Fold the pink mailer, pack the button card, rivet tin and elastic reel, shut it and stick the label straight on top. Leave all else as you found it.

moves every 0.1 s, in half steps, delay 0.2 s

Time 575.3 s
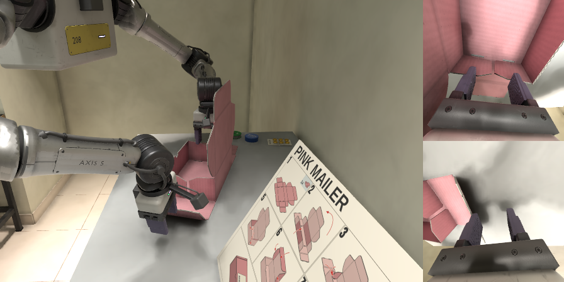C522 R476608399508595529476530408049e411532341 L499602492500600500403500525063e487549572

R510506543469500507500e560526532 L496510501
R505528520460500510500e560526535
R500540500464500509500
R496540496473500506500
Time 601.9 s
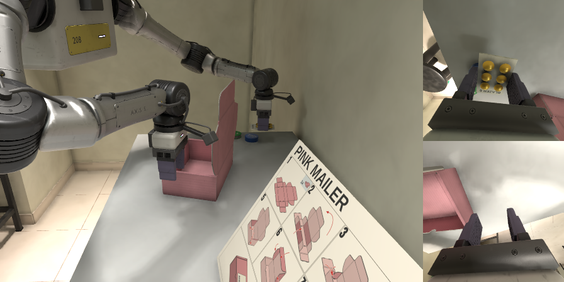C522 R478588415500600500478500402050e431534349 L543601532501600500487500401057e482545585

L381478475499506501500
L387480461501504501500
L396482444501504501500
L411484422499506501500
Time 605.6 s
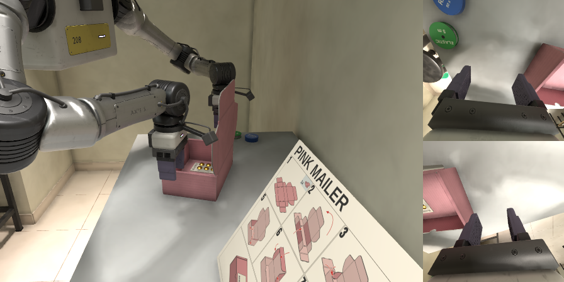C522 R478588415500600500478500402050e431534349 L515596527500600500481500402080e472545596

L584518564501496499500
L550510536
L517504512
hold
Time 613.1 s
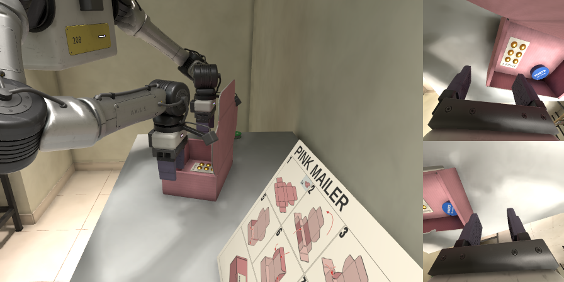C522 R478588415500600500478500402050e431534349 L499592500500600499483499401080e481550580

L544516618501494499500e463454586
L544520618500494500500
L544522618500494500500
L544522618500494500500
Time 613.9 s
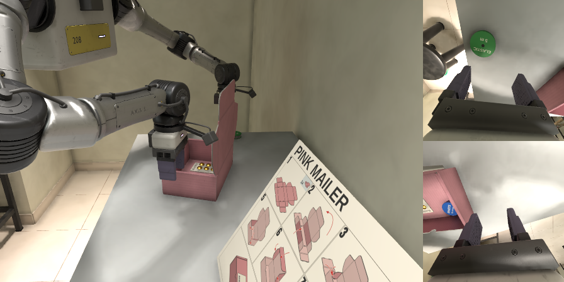C522 R478588415500600500478500402050e431534349 L517600549500600500493500400080e467533609

hold
L500500497500500500500
L503502500
L517520498
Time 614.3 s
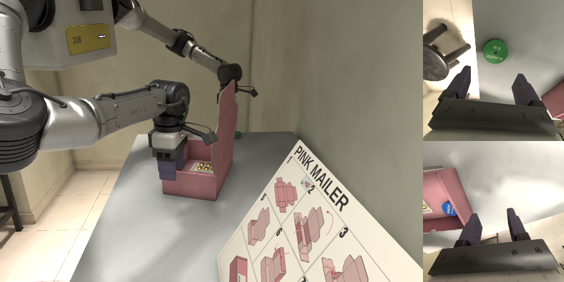C522 R478588415500600500478500402050e431534349 L518601551500600500493500400080e466532610

L530540497
L531556495
L523560498
L511554500
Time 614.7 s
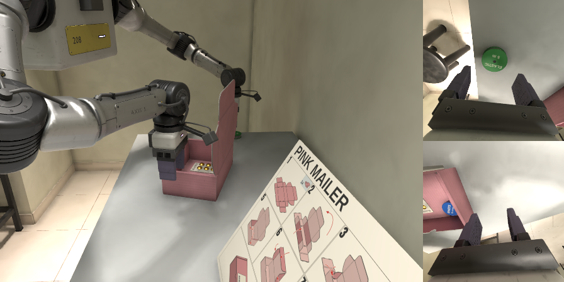C522 R478588415500600500478500402050e431534349 L523608551500600500493500400080e468537606

L504542502
L500528500
L500518500
L500510500
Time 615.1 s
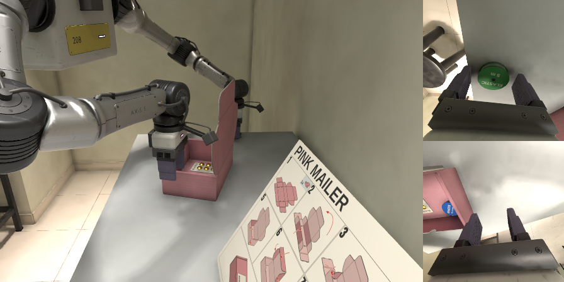C522 R478588415500600500478500402050e431534349 L525618551500600500493500400080e469541602

hold
hold
L500498500500500500471
hold
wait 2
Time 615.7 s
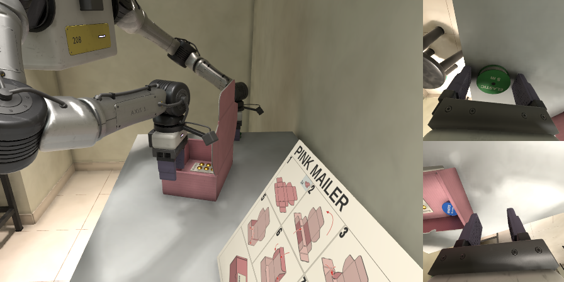C522 R478588415500600500478500402050e431534349 L525619551500600500493500400080e469542602

hold
hold
hold
hold
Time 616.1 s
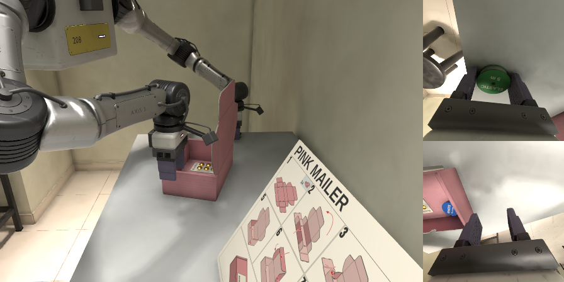C522 R478588415500600500478500402050e431534349 L525619551500600500493500400057e469542602

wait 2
L500470500
L497438494e504470519
L484426468500502500500e508472514
L467434435500504500500e513488499
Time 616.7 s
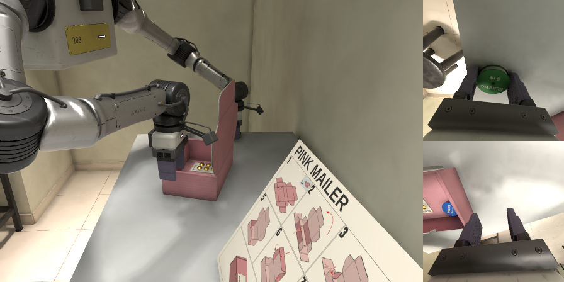C522 R478588415500600500478500402050e431534349 L525615551500600500493500400057e469539604

L451450409500506503500
L444460396499506501500
L441464393500506500500
L440464395500506500500
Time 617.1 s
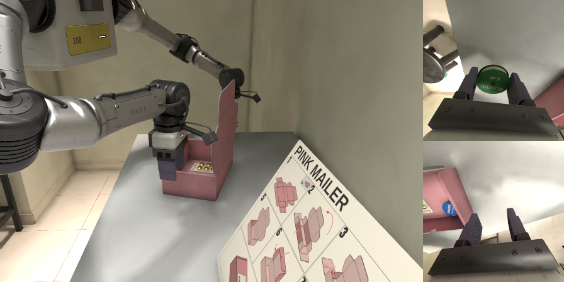C522 R478588415500600500478500402050e431534349 L517602536500600500490500401057e472539601

L441466393500506500500
L443472389499508501500
L452480384499508501500e537536411
L460488381500506500500e537536397
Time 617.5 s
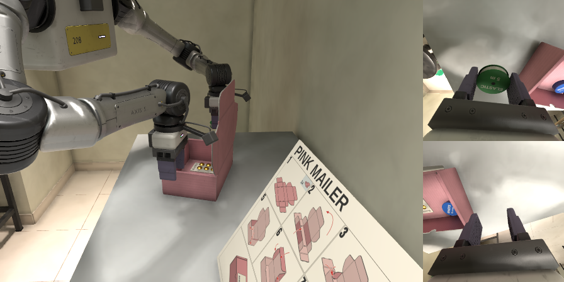C522 R478588415500600500478500402050e431535349 L504594514501600500485500401057e478547589

L467494377500506500500e535536388
L472498376500508500500e529532382
L486498374500508500500
L501502378499506501500
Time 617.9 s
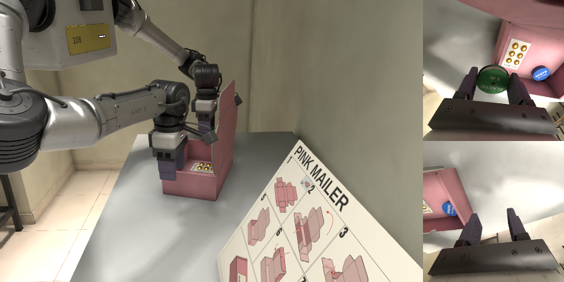C522 R478589415500600500478500402050e431535349 L495592488500600500480500402057e485554565

L514518392499504501500
L517542413499504499500
L510576452
L503600486
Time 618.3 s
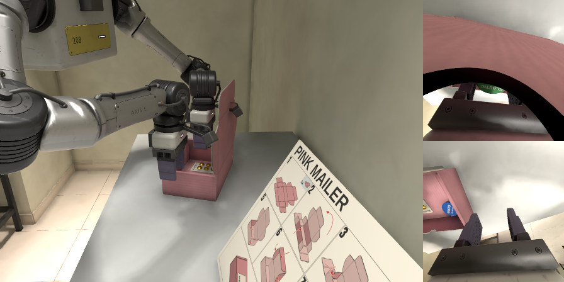C522 R478588415500600500478500402050e431534349 L496594463499600500476500403057e487557542

L501596504
L503576506500500500500e483514499
L503548503
L501524501500500500510
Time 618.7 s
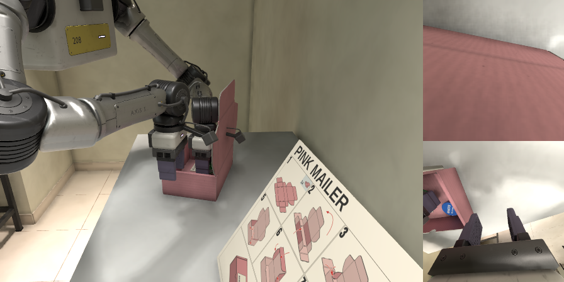C522 R478589415500600500478500402050e431534349 L497613459500600500475500403057e483562539

L499510501
hold
hold
hold
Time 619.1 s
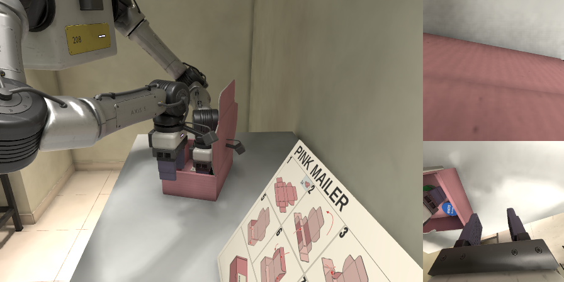C522 R478589415500600500478500402050e431534349 L497618459500600500475500403057e482562539

hold
hold
hold
R503476500500478500540 L500460500
R504452502500456500540 L500418500
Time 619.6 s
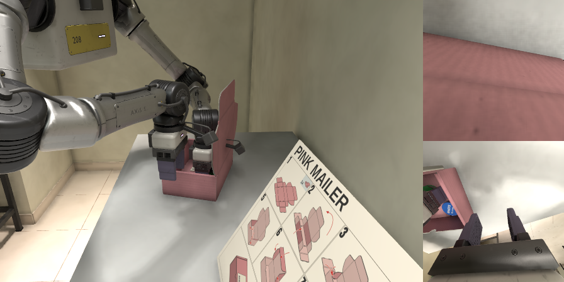C522 R478588415500600500478500402050e431534349 L497618459500600500475500403067e482562539

R510438502500442500540 L503390500
R513436505501438501540 L501386507
R515438508501436501540 L494410541e524472540
R521442508500434500537 L490440580
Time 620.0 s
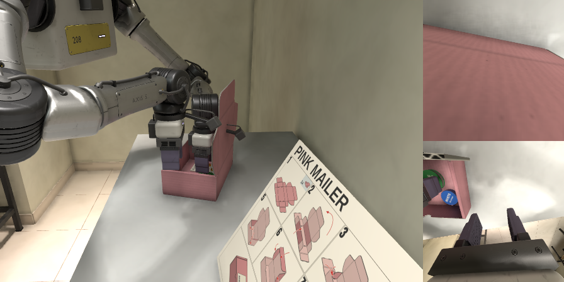C522 R479578416500600500511500401052e434528348 L497600460500600500475500403067e487557541

R527450511500434500500 L489466611
R532456511500434500500 L490480621
R549460506500434500500e539470515 L494486623
R568464505500434500500e546466520 L502486622499500501460
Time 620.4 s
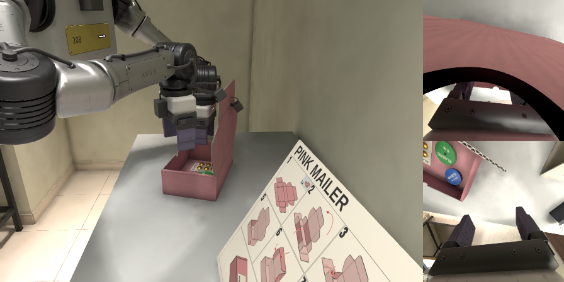C522 R484567417500600500556500417088e441521349 L495588477500600500475500403067e487554561

R586466507500434500500 L517482621498500504460
R593470514500438500500 L533478617498500510460
R589480540500448500500 L549472608494498517500
R577490571499462499500 L561470591491498525500
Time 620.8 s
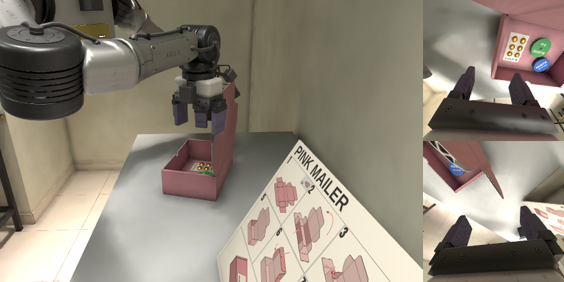C522 R499559419500600500588501453094e452515355 L497585503498600499475498403067e481546586

R559502595499480499500 L581468545491498528460
R540510602499492499500 L596468495492498527460
R527518587 L596474457495498521460e562490426
R516522564 L582484448498498515500
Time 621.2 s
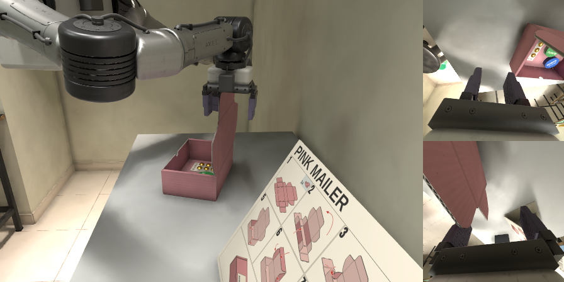C522 R514558435499600500597501475094e467516372 L512578517480598492478488403035e483538590

R506522538 L548494466
R497520517
R476516509 L499502499
R453522514500500500500
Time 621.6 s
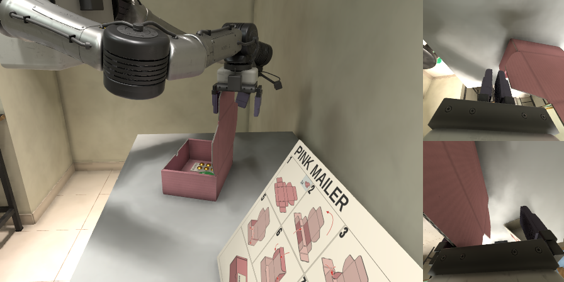C522 R518561446500600499597500475094e471518379 L526575509471595490480484403000e491537579

R436532516
R429542517
R436550516499500493500e483526488
R451558513496500484500
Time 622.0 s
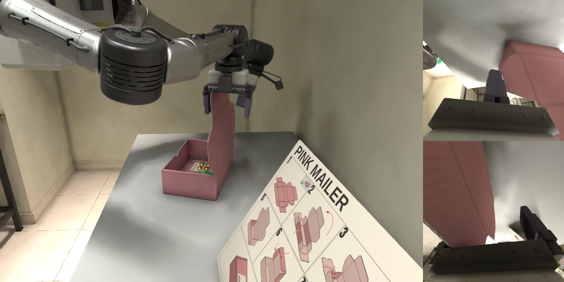C522 R508563449499600500597501475094e469521377 L526575509472595491480485403000e491537579

R474558508494500473500
R493550501490500463500
R510544496487500454500
R519534494490500457500
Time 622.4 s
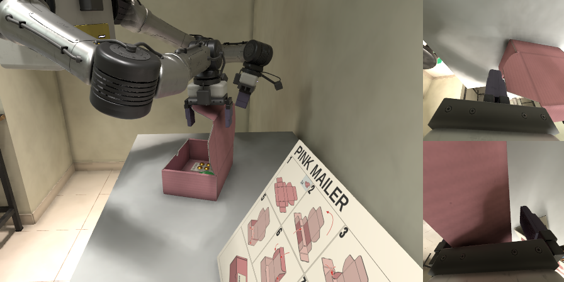C522 R500573451512599497596487476094e466526376 L526575509471595491480485403000e491537579

R510494493497500491500
R499450490508500529500
R493418466511504539500
R484414436513508532500
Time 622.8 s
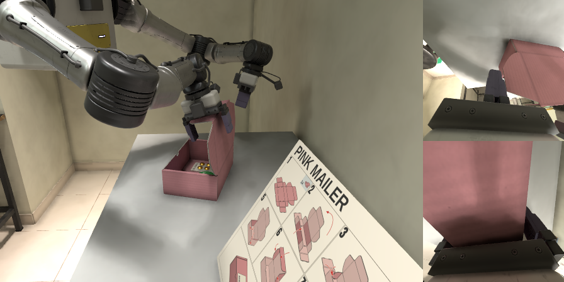C522 R502575450527596493593472477094e466526375 L525575509471595491480485403000e491537579

R475434406513516523500
R475464389515526519460
R485488388512544516460
R494502396512558516460e429488435
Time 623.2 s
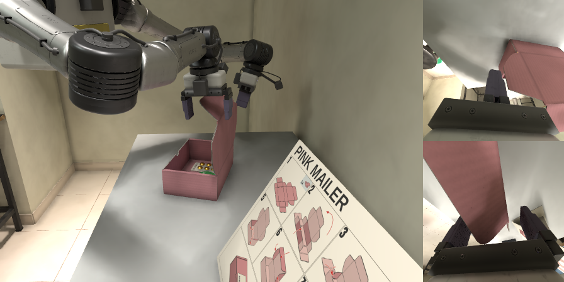C522 R498560435506600502594495467094e456519360 L526575509472595491480485403000e491537579

R500508415509566516460
R505510432505566517460
R506512456504566519460
R509514475504566519460
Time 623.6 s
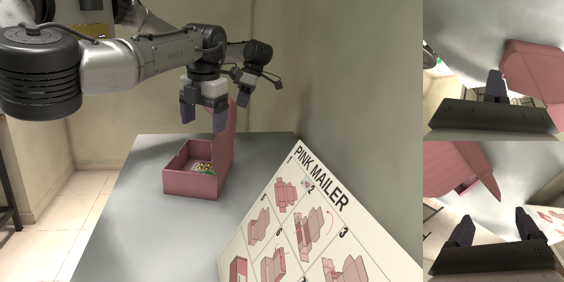C522 R497560415497599510572509431069e443517349 L526575509472595491480485403000e491537579

R512522489502566520460
R511530498501564521460
R510536502498564521462
R510542505496564523500
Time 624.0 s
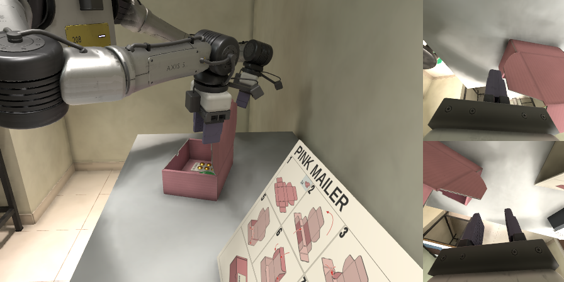C522 R499564410488598516528518406033e443520350 L526575509472595491480485403000e491537579

R510544507495560521500
R508542509494552520500e512518516
R503526506497532511500e508508509
R501510501
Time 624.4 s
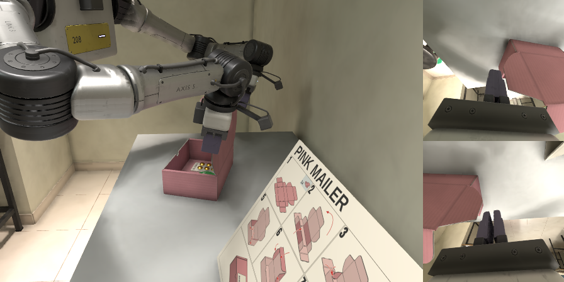C522 R501573411481596520481517403000e445525353 L526575509472595491480485403000e491537579

hold
hold
hold
hold
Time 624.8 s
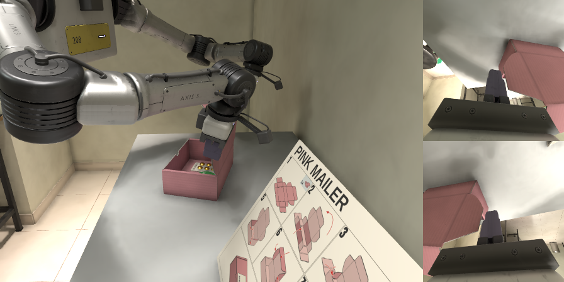C522 R501576412479595521472515405000e445526353 L526575509472595491480485403000e491537579

R505500514 L498500489
R510500526 L496500479
R510498529 L497500476
R506498521 L495500480
R492500518 L485500487
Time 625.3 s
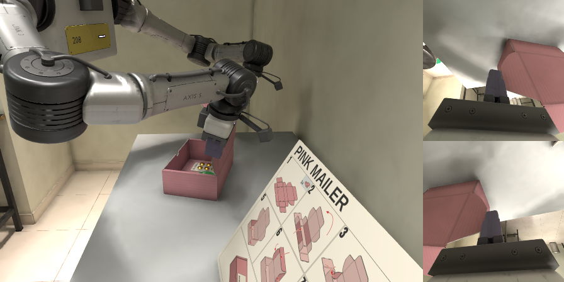C522 R503575415479595521472515405000e448526356 L525575506472595491480485403000e492538577

R480502516501500501500 L475500496
R468502522506500500500 L462502494496500501500
R461502528509502497500 L454502491491498503500
R461502537513504496500 L450502484484496504500
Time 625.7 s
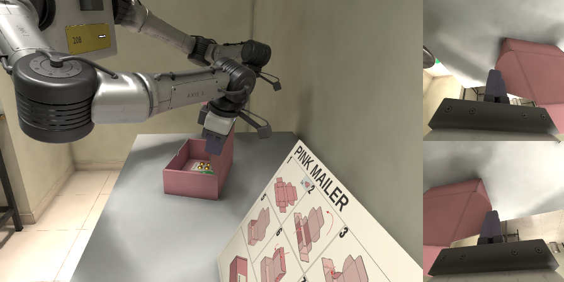C522 R500575418479595521472515405000e447527356 L522575505472596491480485403000e490539578

R463504543519504496500 L448502480481494506500
R470504547521506496500 L454502474480494505500
R477504546523506495500 L460502469479494504500
R487502542520506495500 L471502469480494505500
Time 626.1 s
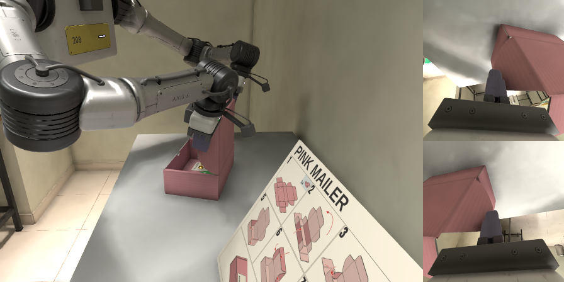C522 R493576425482593531470525408000e442531354 L512576502469593481483475405000e486543582

R495502530513504496500 L481502477486496505500
R500498494500500500500 L503498506500500500500
R504496455487496504500 L524496538513504496500
R519496433480494505500 L548494551520506495500
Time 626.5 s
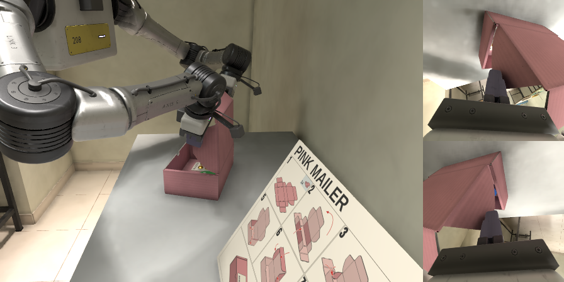C522 R490576432486590542468536412000e440533354 L506576497467589469487464408000e483545583

R535494432477494505500e519468496 L561494545523506495500
R555494451480496505500e536472513 L572494518520504495500
R566492477484496504500 L570492490516504496500
R550492516489496502500 L539492463511504498500
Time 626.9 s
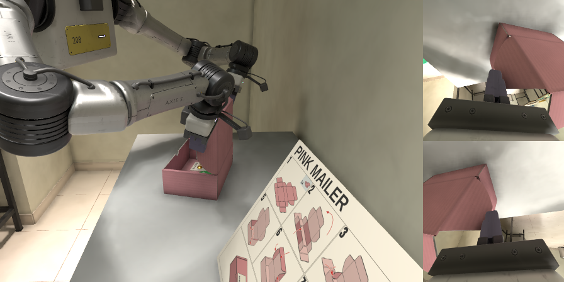C522 R495575419481594528471522407000e444527353 L517575506470594484482478404000e488540581

R524492546 L502494449
R500498552 L476498454
R489500543 L469500466501500499500
R488500534 L471500475
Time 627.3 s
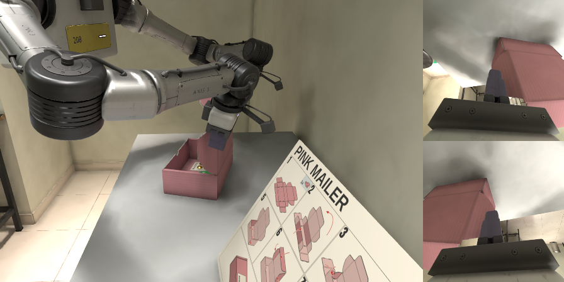C522 R504574424479595522472515405000e453527361 L523573498471595490480484403000e493539571

R489500532500500500500 L475500477
R493502531 L481502477
R496504528 L484504477
R495506518 L486506485
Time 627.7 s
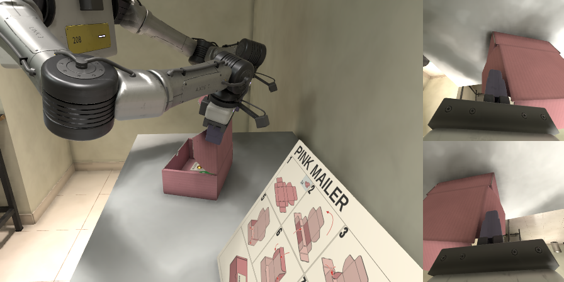C522 R502574431479595521472515405000e455528363 L517573493472596491480485403000e493541569

R488508511 L483508494
R477508508499500499500 L474510502499500499500
R469510510499500496500 L467512503497500497500
R460514513 L459514506499500496500
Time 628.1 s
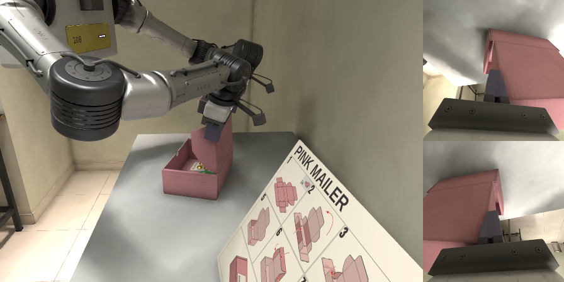C522 R499574434479596521473515405000e454529364 L513574491472596491480485403000e492542569

R456518514499500496500 L454518507499500496500
R453524514499500493500 L452524507497500494500e481510526
R453528514499500493500 L452528507497500494500
R458528514500500494500 L457530507497500494500
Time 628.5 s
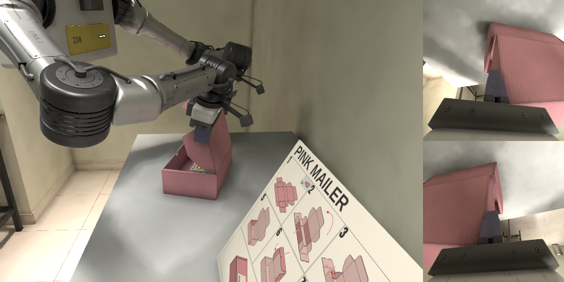C522 R492577436483597520473514405000e450532361 L506577493475596490479485403000e489545574

R466528510500500494500 L466528505497500494500
R472530505499500496500 L473530509499498496500
R473534498499500496500e483508491 L477534513499500496500
R476540498499502496500 L481540512499500496500
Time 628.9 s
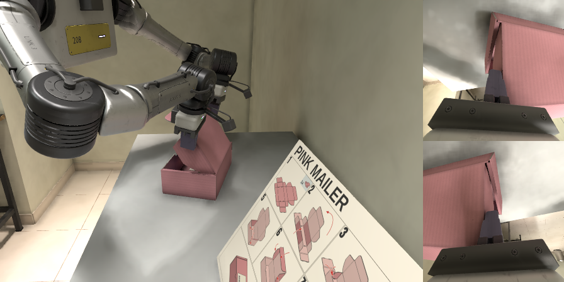C522 R484583438487597519474515405000e446535360 L498583495480597489479484404000e484547579

R483540499499502496500 L483540508499500496500
R490530501 L490526504
hold
hold
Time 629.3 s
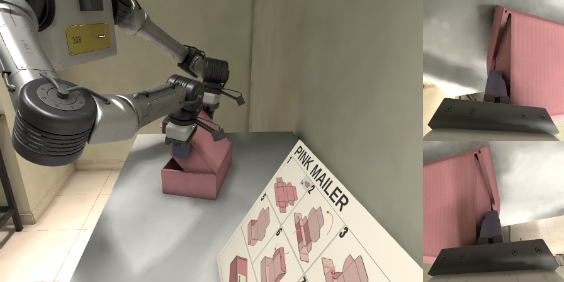C522 R480590438490598518474515405000e443538359 L494590497483598488478484404000e480550581

R501502499 L503500500
L503502500501500504500
L513508499505500520500
L523514498507498534500
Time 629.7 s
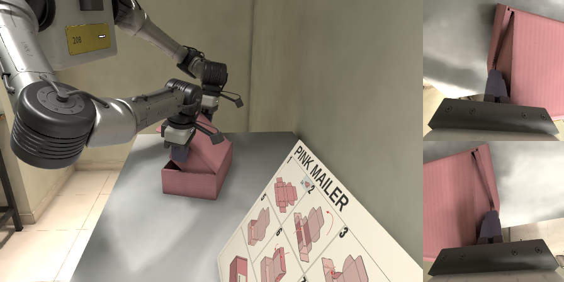C522 R480591438490598518474515405000e443538359 L495591497483598488478484404000e481550581

L523520495509498538500
L514524492509500533500
L504524493505500520500
R499496496500496500540 L501524499
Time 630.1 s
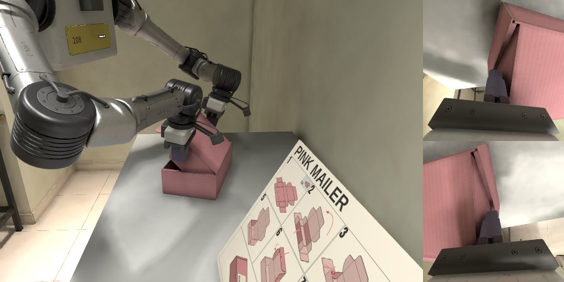C522 R480591438490598518474515405000e443538359 L499594497461592493483485403000e484551573

R492472480501482499540 L499526501
R486444464501466499540 L500526500
R486430461501450499540 L499518499
R488430476503440497540 L500518500
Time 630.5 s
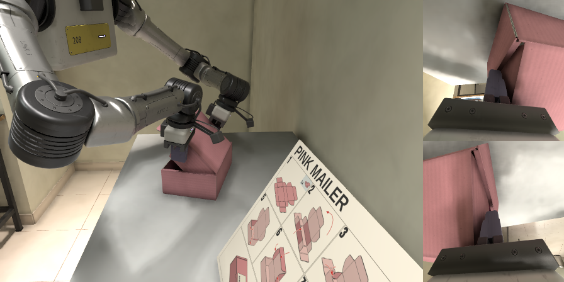C522 R479587435489598518482516403005e442533355 L499598496455589494484485402000e484552572

R493436496506436497540
R495448513506436497540
R498456524507434499540
R502462531507434499540
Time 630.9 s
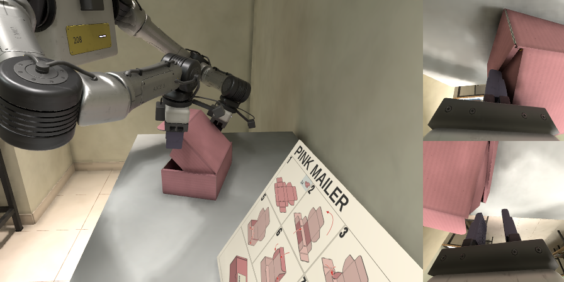C522 R477572432484598514531519407046e445526354 L500599496456590493484485403000e484552572

R504472537508436500500
R506484544508438500500
R511496558508436503500e558498556
R517506574510438505500e565502576
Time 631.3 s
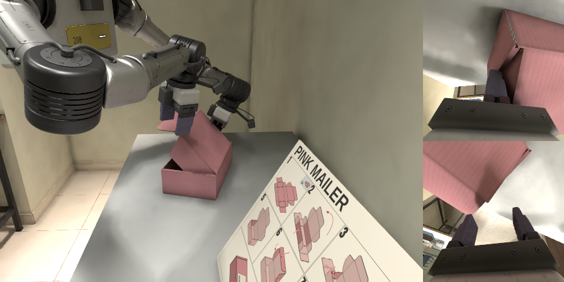C522 R478566439479597512566523429077e454524360 L500599496456590493484485403000e484552572

R524516593511444509500
R525526600512452510500
R521536587511468509500
R515542563508482506500
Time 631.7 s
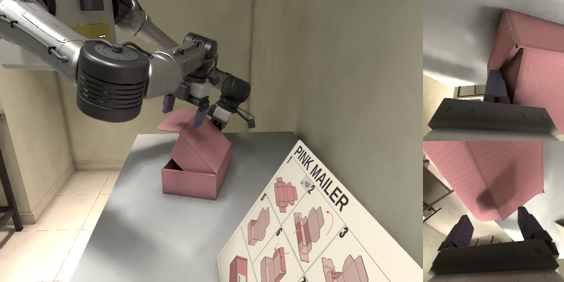C522 R483567456470595508589531465086e468526379 L500599496456590494484485403000e484552572

R507528531
R501512510501498501500
hold
hold
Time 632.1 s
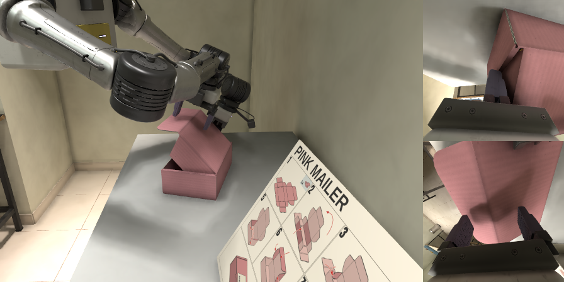C522 R486574467465593508591536478086e471530388 L500599496456590493484485403000e484552572

hold
R496500498
R492508500500500500496
R484524501500500497500
R483532502498500489488
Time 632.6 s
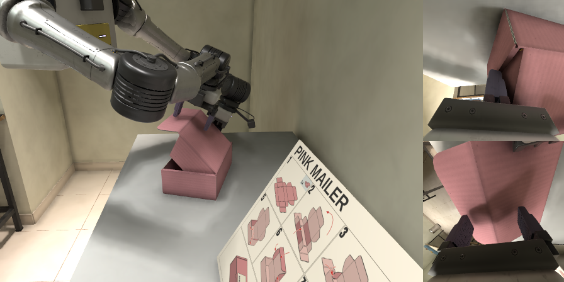C522 R486574467465593508591536478086e471530388 L500599496456590493484485403000e484552572

R492526500494500476500
R499518499491500464486
R501518499490500457500
R503516497489500456485
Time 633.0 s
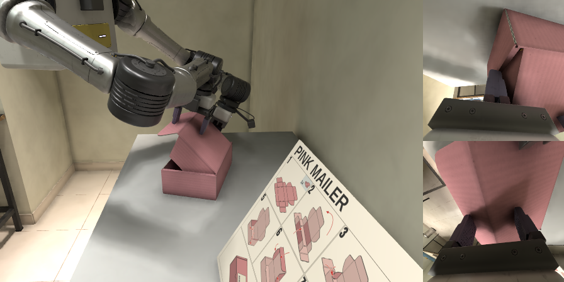C522 R484579468477597505595524477071e470532387 L500599496456590493484485403000e484552572

R506514497489500456500
R506514497490500457490
R504516499491500459490
R504514499493500466500
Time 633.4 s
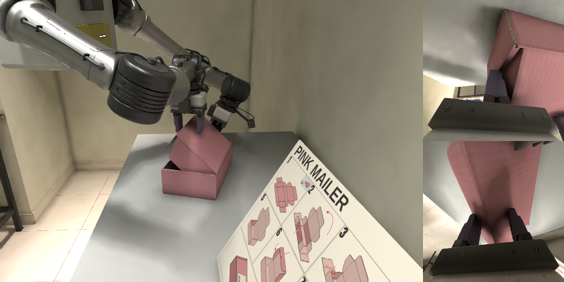C522 R485582467509600497597491477050e470531388 L500599496456590493484485403000e484552572

R501508499
hold
hold
R499506499499500496500
